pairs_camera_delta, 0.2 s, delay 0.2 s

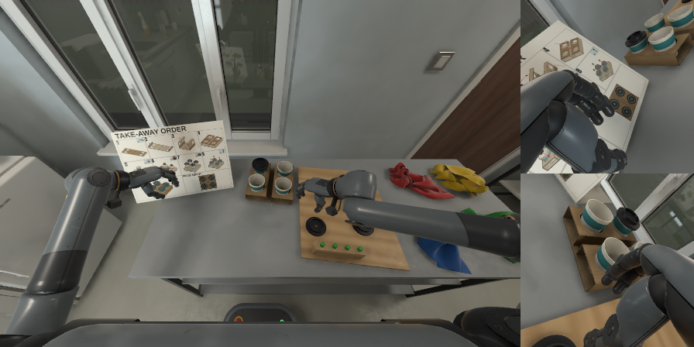R 179 104 639, 0 66 75, -59 -60 53, 61, tips 17 8 124, 27 85 125, 6 85 125, -13 40 67. L -341 59 641, 21 54 81, -60 73 -33, 44, tips 17 -17 124, 26 -77 124, 6 -77 124, -15 -77 121. Base. Head 0 49. Camera 654, 0 -66 -75

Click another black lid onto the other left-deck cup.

R: position x=+39 y=+64 z=-3 rotation rx=-0.5 ry=+0.3 rz=+0.4 grip=-1 thumb thumb_x=+0 thumb_y=-1 thumb_z=+0 index index_x=+0 index_y=+0 index_z=+0 middle middle_x=+0 middle_y=+0 middle_z=+0 ring ring_x=+0 ring_y=+1 ring_z=-1 | L: position x=+0 y=+0 z=+0 rotation rx=+0.0 ry=-0.1 rz=+0.0 grip=+1 thumb thumb_x=+0 thumb_y=+0 thumb_z=+0 index index_x=+0 index_y=+1 index_z=+0 middle middle_x=+0 middle_y=+1 middle_z=+0 ring ring_x=+0 ring_y=+0 ring_z=+0 | base forward=+0 left=+0 turn_left=+0.0 | head pan=-0.1 tilt=+0.0
